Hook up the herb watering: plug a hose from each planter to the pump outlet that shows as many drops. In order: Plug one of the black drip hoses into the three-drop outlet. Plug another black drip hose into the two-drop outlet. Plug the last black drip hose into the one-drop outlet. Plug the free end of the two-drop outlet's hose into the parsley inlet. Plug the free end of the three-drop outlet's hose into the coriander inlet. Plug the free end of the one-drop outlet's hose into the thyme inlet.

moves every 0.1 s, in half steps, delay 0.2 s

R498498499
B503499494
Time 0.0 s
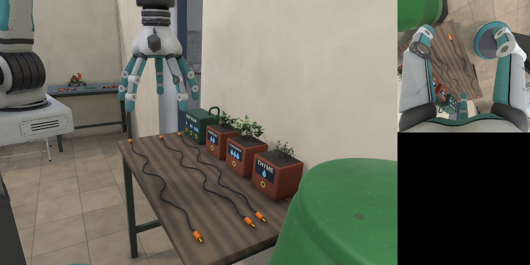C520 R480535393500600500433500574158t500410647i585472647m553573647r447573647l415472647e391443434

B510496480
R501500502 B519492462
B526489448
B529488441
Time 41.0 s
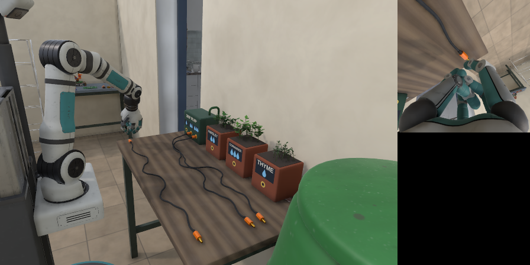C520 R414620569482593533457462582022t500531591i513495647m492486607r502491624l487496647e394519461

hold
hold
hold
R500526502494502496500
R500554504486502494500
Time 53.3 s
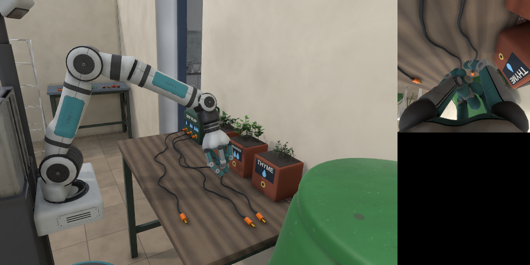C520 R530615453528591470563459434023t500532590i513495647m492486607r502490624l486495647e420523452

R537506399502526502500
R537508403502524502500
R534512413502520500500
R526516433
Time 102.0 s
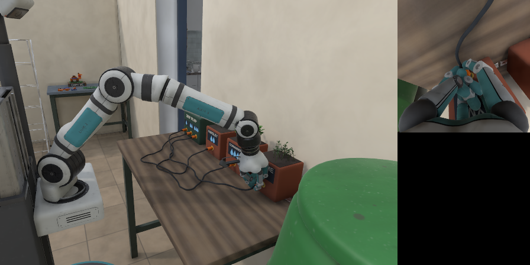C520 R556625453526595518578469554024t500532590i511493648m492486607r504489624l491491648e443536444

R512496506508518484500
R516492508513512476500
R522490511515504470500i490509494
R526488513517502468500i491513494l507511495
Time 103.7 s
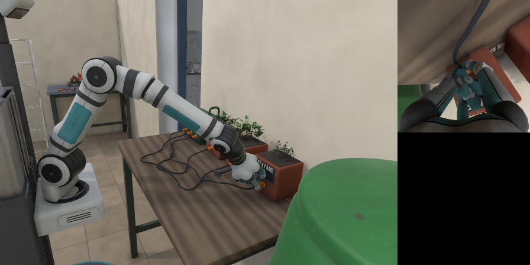C520 R556625453554579528570439537024t500532589i510496648m492486607r504489624l490496647e432529442

hold
Ri500500499l497499500
Ri500500499l495499500
Ri499500499l494500500
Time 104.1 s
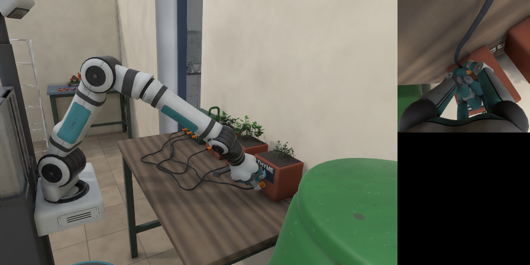C520 R556625453555579529569438537024t500532590i511496648m492486607r504489624l490495647e432529442

Rl497500500
Ri497500499l501500500
Ri496500499
Ri495499499
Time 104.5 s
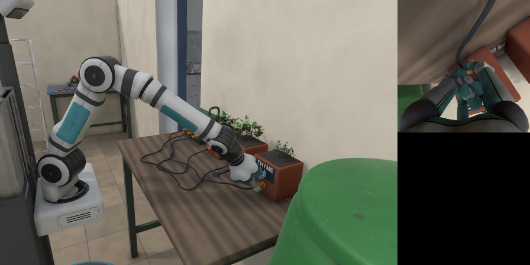C520 R556625452555579528570438537024t500532589i511496648m492486607r504489624l486495647e431529442

Ri494499499l502500500
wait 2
Ri496499498
Ri497499497
Ri499499497
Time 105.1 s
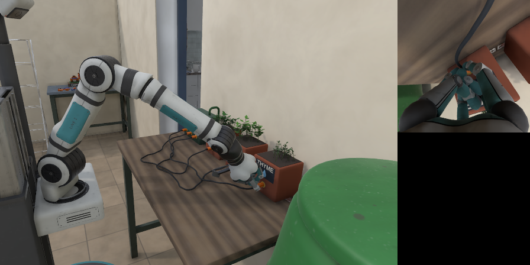C520 R556625453554579529570438537023t500532589i509496648m492486607r504489624l488495647e431529442

R498494498i500499498
R488474494i499500498
R476452487
R461432479i501501501l499500500
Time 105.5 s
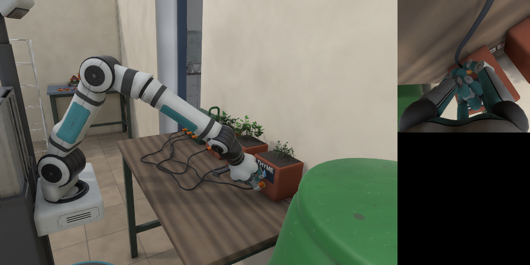C520 R555623452555579529570438537024t500532589i510495646m492486607r504489624l488495647e430528442

R449424473i503500501
R439424468i503500501
R433428466i503500500l499501500
R429432464
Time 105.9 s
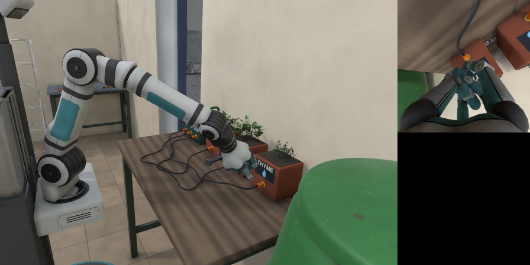C520 R545608447555579528569438537024t500532590i511496646m492486607r504489624l488495647e416522442

R429438464
R437450468
R451462475
R474480485
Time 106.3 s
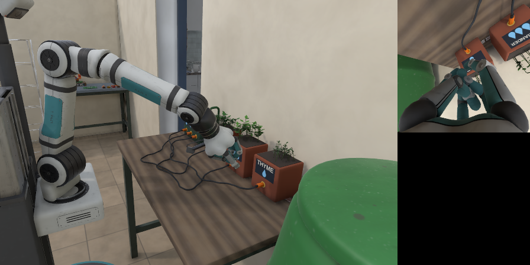C520 R530595439555579528569438537024t500532589i513496646m492486607r504489624l487496647e400518443

R492494496
hold
hold
hold
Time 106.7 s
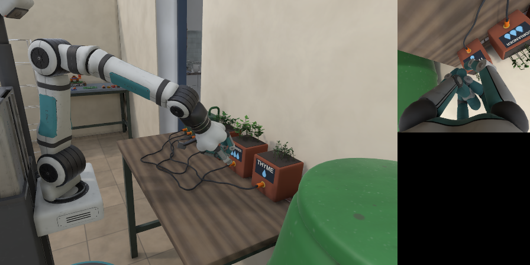C520 R527592438555579528570438537024t500532590i513496646m492486607r504489624l487496647e397518443

hold
Rt500466550i502499500m512519534r489519520l497499500
Rt500457553i506498501m517526538r488520519l494498500
Rt500454547i509497501m517527531r487520515l491497500
Rt500464522i510496500m513523512r490514505l490497500
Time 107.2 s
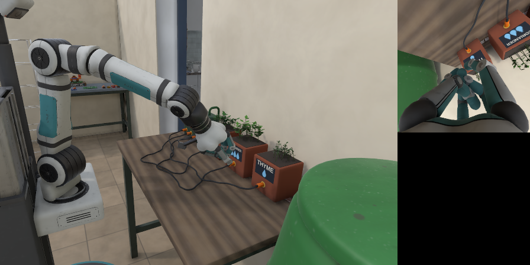C520 R527592438555579528570438537020t500530596i514496646m494486613r503493629l487496647e397518443

Rt500471514i509497499m508518505r493515503l489496500
Rt500481505i510496499m508517502r491515502l489496500
Rt500483503i511496500m507515501r491514501l489496500
Rt500484501i511496500m507513501r492512501l489496500
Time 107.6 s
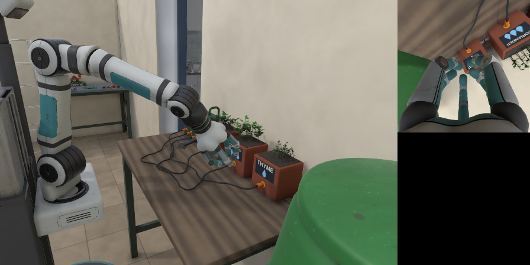C520 R527592438555579528570438537030t500478645i526492647m516518646r486519646l474492646e397518443

Rt500486500i511497500m507511500r492511500l488496500
Rt500487499i511497500m507510500r493510500l488496500
Rt500488500i511497500m507510500r493510500l489497500
Rt500489500i512496500m507510500r493509500l489497500
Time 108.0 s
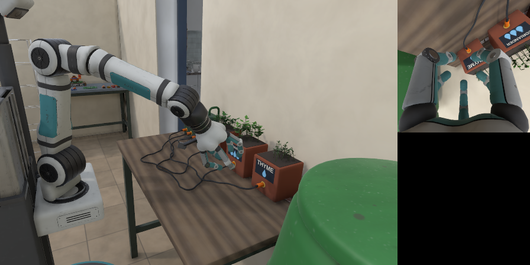C520 R527592438555579528570438537067t500458647i539487646m524533646r476533646l461487646e397518443

Rt500489500i512496500m507509500r493509500l489497500
Rt500489500i512496500m507509500r493509500l489496500
Rt500489500i511496500m507509500r493510500l489496500
Rt500489500i511496500m507510500r493510500l489496500
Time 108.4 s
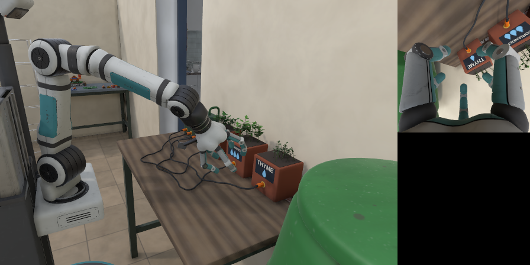C520 R527592438555579528570438537095t500444647i553483647m533545647r467544646l447483647e397518443

Rt500489500i511496500m507510500r493510500l489496500
Rt500490500i511497500m506510500r493509500l489496500
Rt500491500i511497500m506509500r493509500l489497500
Rt500491500i511497500m506509500r494509500l489497500
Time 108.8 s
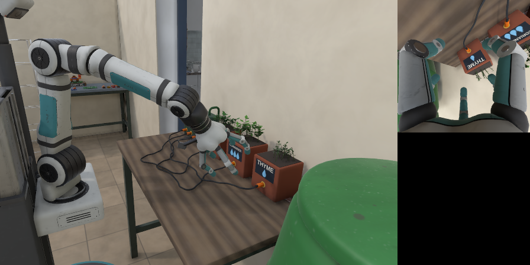C520 R527592438555579528570438537124t500430647i566478647m541557647r459556647l434478647e397518443

Rt500488500i510496500m507509500r494509500l489497500
Rt500488500i510496500m505507500r495507500l492497500
Rt500495501m504506500r496506500l493498500
Rt500498501
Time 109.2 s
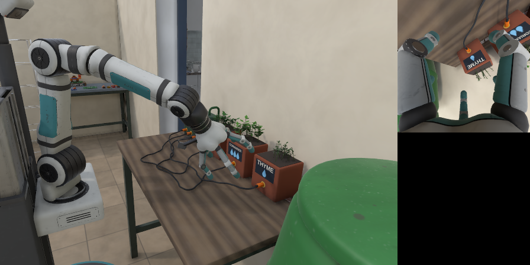C520 R527592438555579528570438537149t500418647i579475647m548567647r452567647l421475647e397518443

Rt500497500i501500500r499502500
Rt500498499
hold
hold
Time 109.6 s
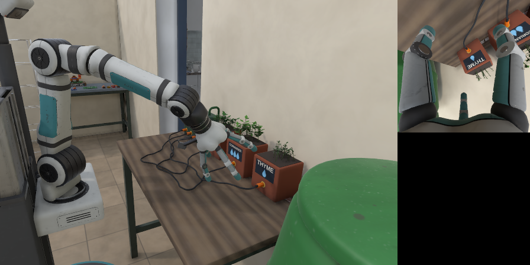C520 R527592438555579528570438537158t500410647i586472647m553573647r447573647l414472647e397518443

hold
hold
hold
hold
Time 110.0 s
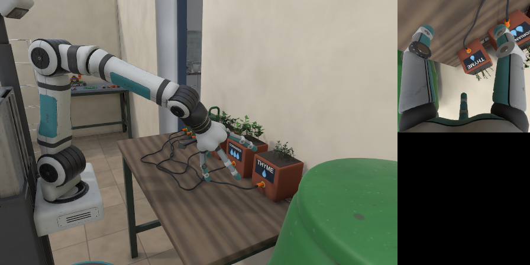C520 R527592438555579528570438537158t500410647i586472647m553573647r447573647l414472647e397518443

hold
hold
hold
hold
